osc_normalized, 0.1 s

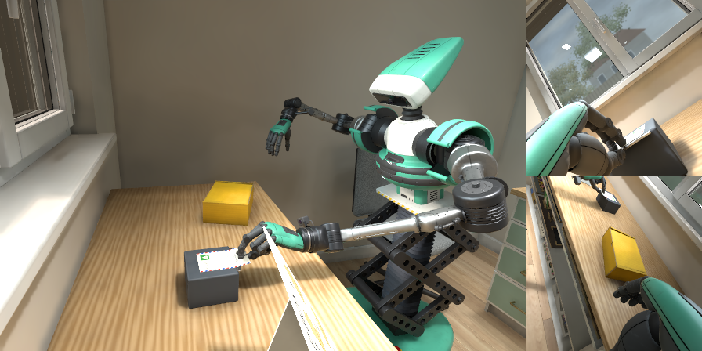R 415 -369 169, -1 1 -100, 77 64 0, 93, tips 15 -8 124, 21 101 125, 4 101 126, -12 102 122, -28 101 104. L 742 274 84, 82 -1 -57, -57 0 -82, 0, tips 15 -38 124, 24 -53 126, 7 -53 126, -10 -40 62, -21 -40 56. Base. Camera 914 916 495, -30 -90 -31, -95 30 5

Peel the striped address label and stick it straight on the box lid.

[0.000, 0.000, 0.000, 0.000, 0.000, 0.000, -0.94, 0.000, 0.000, 0.000, 0.000, 0.000, 0.000, 0.000, 0.000, 0.000, 0.000, 0.000, 0.000, 0.000, 0.000, 0.000, 0.001, 0.000, 0.004, 0.000, 0.000, 0.000, 1.00, 0.000, 0.000, 0.000, 0.000, 0.000, 0.000, 0.000, 0.000, 0.000, 0.000, 0.000, 0.000, 0.000, 0.000, 0.000, 0.000, 0.000, 0.000]
